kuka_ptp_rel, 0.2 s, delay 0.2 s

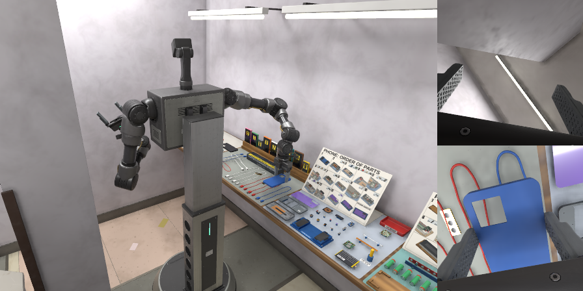R joints -30 77 -120 106 65 -19 -20, -186 -521 936, 0 0 -100, -100 2 0, 80. L joints 4 14 -41 137 70 48 -136, 319 330 1370, 6 55 83, -52 -69 50, 110. Torso joints 923. Base. Camera -1181 662 1790, 75 -53 -40, -57 -82 2

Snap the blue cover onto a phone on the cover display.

R: PTP_REL {A1 0.01, A2 0.02, A3 0.00, A4 0.10, A5 0.01, A6 -0.05, A7 -0.08}
R: GRIP(70.3)
L: PTP_REL {A1 0.00, A2 0.01, A3 0.07, A4 -0.05, A5 0.06, A6 -0.05, A7 0.12}
